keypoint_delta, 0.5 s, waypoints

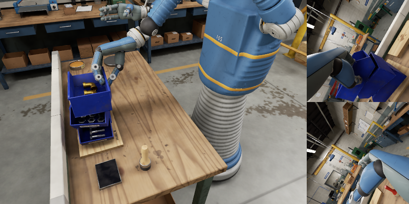R -259 365 1394, -44 -4 -90, -90 0 44, 154, tips 26 -17 196, 37 167 198, 7 168 200, -22 169 194. L -221 500 791, -22 82 -52, 95 30 8, 3, tips 26 -57 198, 36 -87 199, 6 -85 200, -22 -85 194. Camera 775, 0 62 78, 100 0 0

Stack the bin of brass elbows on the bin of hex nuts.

R500500500500500500500500500t500500500i500500500m500500500r500500500 L500502501530509502469489498t500512500i500482500m501479500r500480500
